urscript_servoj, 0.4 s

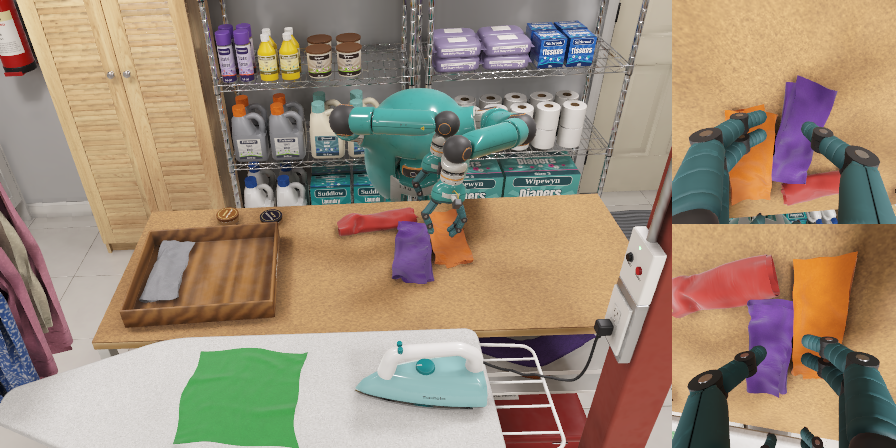R joints 148 37 -85 82 116 -101 -21, 473 20 146, 1 -14 -99, -13 98 -14, 38, tips 0 -28 146, 12 27 147, -12 27 147. L joints 141 42 -88 59 -67 89 -34, 635 41 145, 11 -13 -99, 14 -98 14, 38, tips 0 28 146, 12 -27 147, -12 -27 147. Torso joints 333. Base. Camera 1942 -92 1102, -81 -9 -58, -8 100 -5
servoj([2.5824, 0.6423, -1.4814, 1.4376, 2.0318, -1.7552, -0.3640]) # right
rq_move(178) # right
set_thumb([0.000, -0.028, 0.146]) # right
set_index([0.012, 0.027, 0.147]) # right
set_middle([-0.012, 0.027, 0.147]) # right
servoj([2.4666, 0.7403, -1.5327, 1.0294, -1.1775, 1.5613, -0.5979]) # left
rq_move(178) # left
set_thumb([0.000, 0.028, 0.146]) # left
set_index([0.012, -0.027, 0.147]) # left
set_middle([-0.012, -0.027, 0.147]) # left
set_torso([0.333])
set_base([0.000, 0.000, 0.0000])

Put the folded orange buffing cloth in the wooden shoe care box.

servoj([2.5822, 0.6416, -1.4815, 1.4365, 2.0316, -1.7552, -0.3645]) # right
set_index([0.012, 0.027, 0.146]) # right
rq_move(177) # left
set_middle([-0.012, -0.027, 0.146]) # left
set_base([-0.003, 0.027, 0.0013])
